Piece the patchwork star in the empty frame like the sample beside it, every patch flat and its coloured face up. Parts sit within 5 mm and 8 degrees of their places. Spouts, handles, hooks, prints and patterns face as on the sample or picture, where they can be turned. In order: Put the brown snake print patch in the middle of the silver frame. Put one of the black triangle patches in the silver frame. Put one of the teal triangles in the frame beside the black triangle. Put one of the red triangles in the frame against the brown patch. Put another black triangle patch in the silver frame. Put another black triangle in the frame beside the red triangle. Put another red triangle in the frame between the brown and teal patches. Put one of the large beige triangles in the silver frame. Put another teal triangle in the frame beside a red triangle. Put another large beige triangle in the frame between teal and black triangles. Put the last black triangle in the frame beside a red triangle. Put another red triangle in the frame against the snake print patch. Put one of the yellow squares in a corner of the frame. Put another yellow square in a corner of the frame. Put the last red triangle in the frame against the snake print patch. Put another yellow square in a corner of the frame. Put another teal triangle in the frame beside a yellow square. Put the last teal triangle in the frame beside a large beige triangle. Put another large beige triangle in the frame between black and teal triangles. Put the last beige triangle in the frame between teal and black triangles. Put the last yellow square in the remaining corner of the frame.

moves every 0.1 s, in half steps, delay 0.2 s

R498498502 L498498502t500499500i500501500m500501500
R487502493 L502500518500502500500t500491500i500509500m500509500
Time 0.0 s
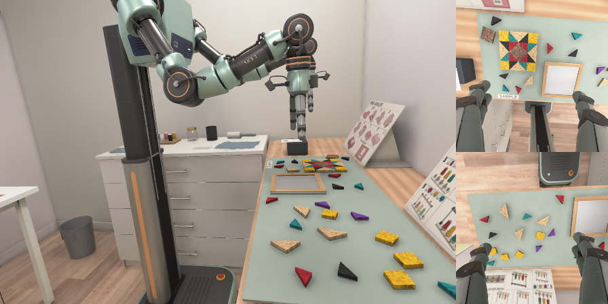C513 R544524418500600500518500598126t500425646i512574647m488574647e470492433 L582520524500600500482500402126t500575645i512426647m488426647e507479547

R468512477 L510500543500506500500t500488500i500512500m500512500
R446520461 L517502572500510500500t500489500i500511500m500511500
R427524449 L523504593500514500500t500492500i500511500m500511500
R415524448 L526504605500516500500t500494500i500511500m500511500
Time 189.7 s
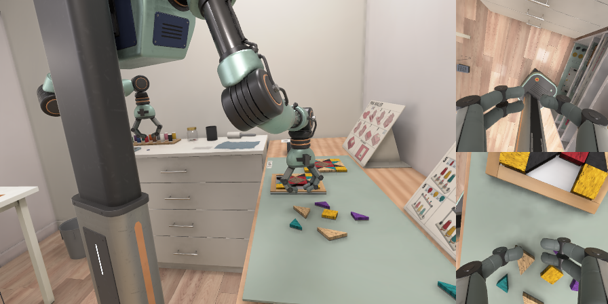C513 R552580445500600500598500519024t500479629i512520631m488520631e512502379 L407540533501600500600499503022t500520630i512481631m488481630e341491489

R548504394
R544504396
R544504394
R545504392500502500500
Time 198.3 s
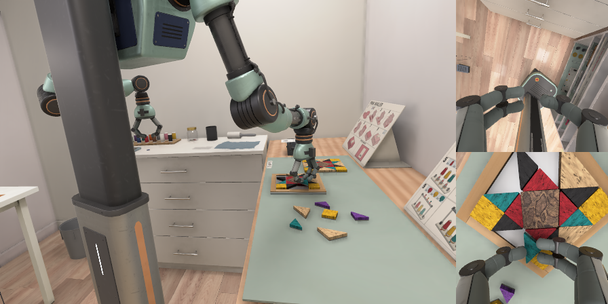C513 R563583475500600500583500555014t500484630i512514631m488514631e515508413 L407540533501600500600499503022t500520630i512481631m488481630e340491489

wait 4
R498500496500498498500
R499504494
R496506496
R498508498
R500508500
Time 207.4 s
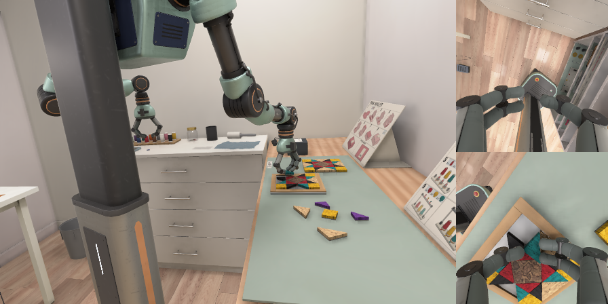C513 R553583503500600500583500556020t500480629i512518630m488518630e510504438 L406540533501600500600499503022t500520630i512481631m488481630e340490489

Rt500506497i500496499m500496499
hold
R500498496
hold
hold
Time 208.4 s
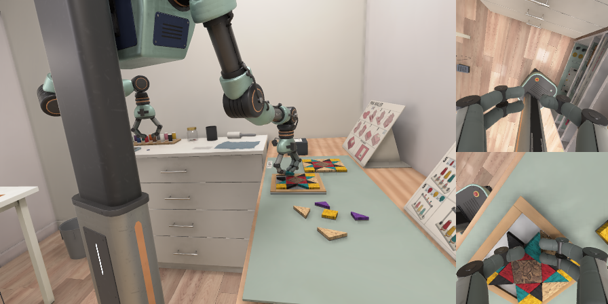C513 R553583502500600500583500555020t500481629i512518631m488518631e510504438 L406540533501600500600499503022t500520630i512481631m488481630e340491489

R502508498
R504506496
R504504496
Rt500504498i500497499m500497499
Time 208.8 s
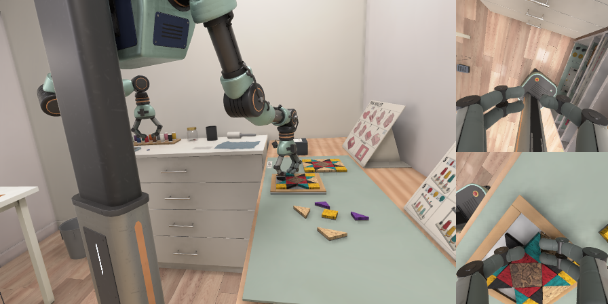C513 R553585502500600500583500555020t500481629i512518631m488518631e511504439 L406540533501600500600499503022t500520630i512481631m488481630e340491489

R500498498t500501499i500499499m500499499
R500496498t500499500i500501500m500501500
Rt500498500i500502500m500502500
Rt500496500i500504500m500504500
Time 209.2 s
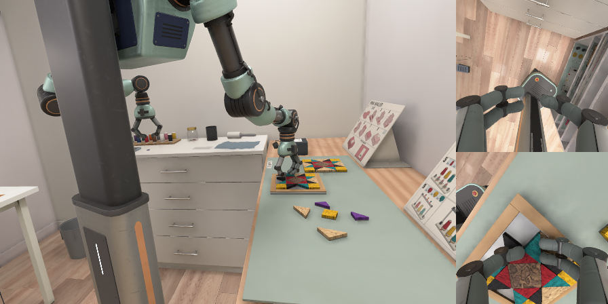C513 R554586502500600500583500555020t500481629i512518631m488518631e511504439 L407540533501600500600499503022t500520630i512481631m488481630e340491489

hold
hold
R498490498
R499482494498500500500t500497500i500503500m500503500
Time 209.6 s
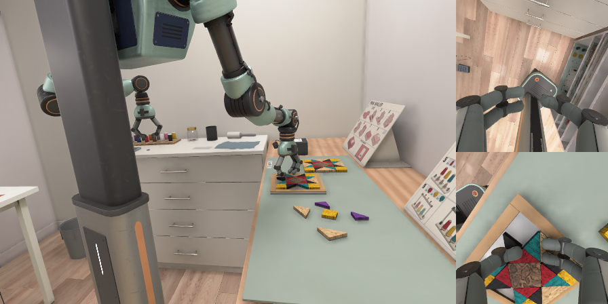C513 R554585502500600500583500555027t500477629i512521631m488521631e511504439 L406540533501600500600499503022t500520630i512481631m488481630e340491489

R499482472498502500500t500496500i500504500m500504500
R497488445500506500500t500497500m500503500
R494494415500510500500
R494496399500514500500
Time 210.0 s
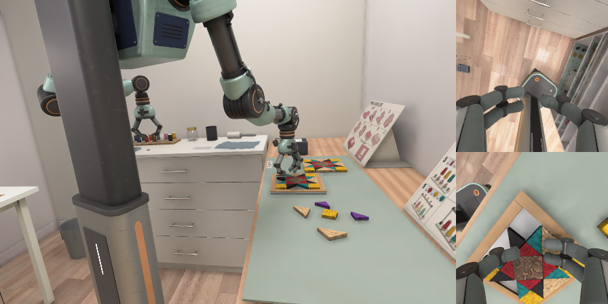C513 R554583499500600499584500555033t500474629i512525631m488525631e510505437 L406540533501600500600499503022t500520630i512481631m488481630e340491489

R494500391500514500500
R494500391500514500500
R494500391500514500500
R494498391500514500500
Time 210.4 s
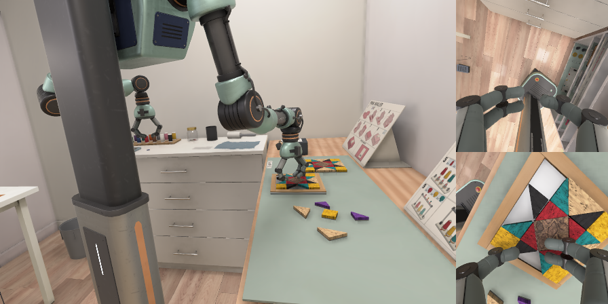C513 R552582479500600500588500547035t500473629i512526631m488525631e507509418 L406540533501600500600499503022t500520630i512481631m488481630e340490489

R494498393500514500500
R492500391500514500500
R494500393500514500500
R494500395500514500500
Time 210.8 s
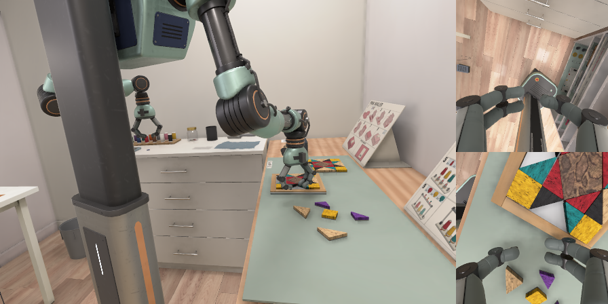C513 R551582456501600500593500537035t500473629i512526631m488525631e507508394 L407540533501600500600499503022t500520630i512481631m488481630e340491489

R495508407500512500500
R495514425500510502500
R497514451
R498508478500502500500
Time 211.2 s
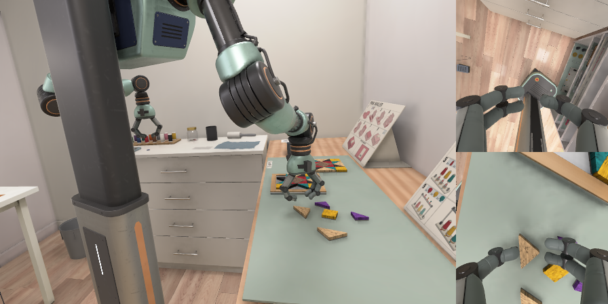C513 R550583435500600500596500528035t500473629i512526631m488525631e511499373 L407540533501600500600499503022t500520630i512481631m488481630e341491489

R499502494
hold
hold
hold
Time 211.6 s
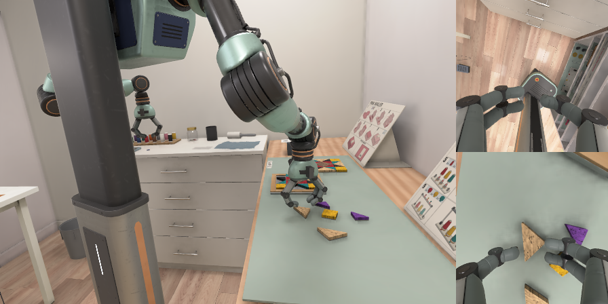C513 R550585431500600500596500527035t500473629i512526631m488525631e512496368 L407540533501600500600499503022t500520630i512481631m488481630e341491489

hold
hold
R500500500
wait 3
R498508500
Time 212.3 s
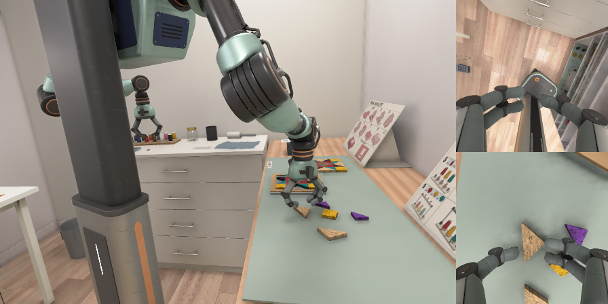C513 R550585431500600500596500527035t500473629i512526631m488525631e512496368 L407540533501600500600499503022t500520630i512481631m488481630e341491489

R498516502
R500520502
R500518500t500506500i500496500m500496500
Rt500507500i500495500m500495500
Ri500495500m500495500
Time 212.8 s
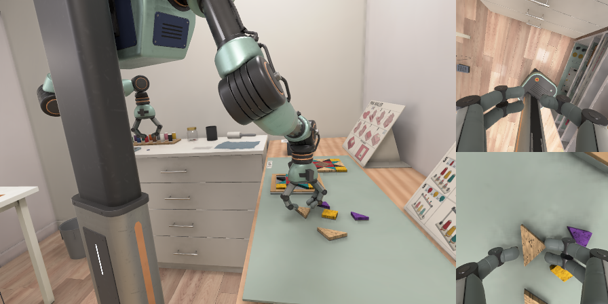C513 R550587431500600500596500527035t500473629i512526631m488525631e511497370 L407540533501600500600499503022t500520630i512481631m488481630e341491489

Ri500495500m500495500
Rt500497500i500499500m500499500
R500498498t500499499i500498499m500498499
Rt500502498i500498498m500497498
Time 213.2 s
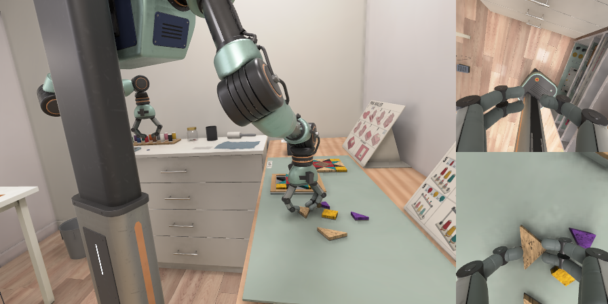C513 R550589431500600500596500527025t500479630i512521631m488521631e510498371 L407540533501600500600499503022t500520630i512481631m488481630e341491489

Rt500505498i500495498m500495498
hold
R498496500
R498492500
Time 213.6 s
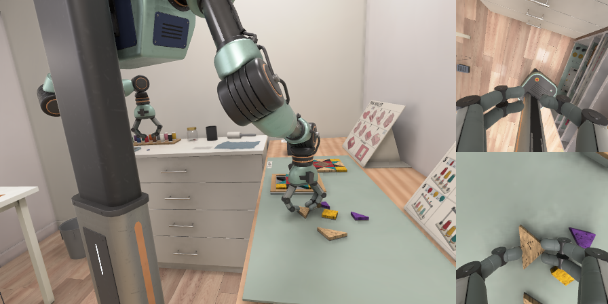C513 R550589431500600500596500527025t500478629i512520630m488520631e510498371 L407540533501600500600499503022t500520630i512481631m488481630e341491489

R500488498500494500500
R500482500500486500500
R501476508500476500500
R500474516500468500500
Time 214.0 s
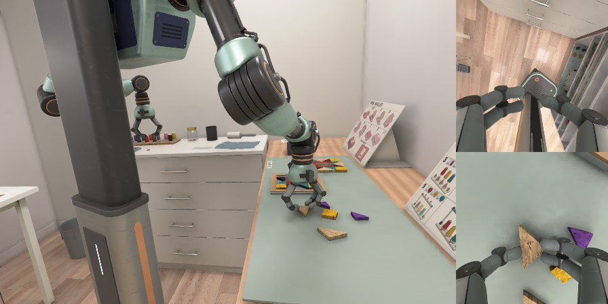C513 R550588431500600500596500528025t500478629i512520630m488519631e511497370 L407540533501600500600499503022t500520630i512481631m488481630e341491489

R505474531502464500500
R506478543500464500500
R507486553500464500500
R507492557500464500500
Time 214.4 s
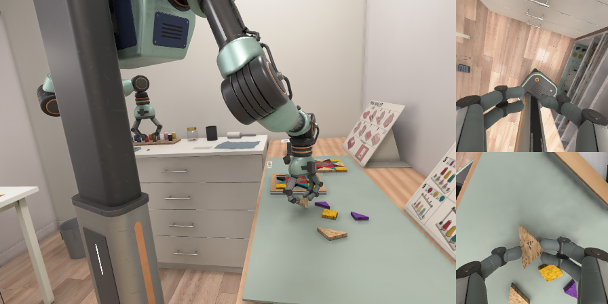C513 R551583436500600500586500550025t500478629i512520630m488519631e512497371 L407540533501600500600499503022t500520630i512481631m488481630e341491489

R507496555500464500500
R507498553500464500500
R507500553500464500500
R507500555500464500500
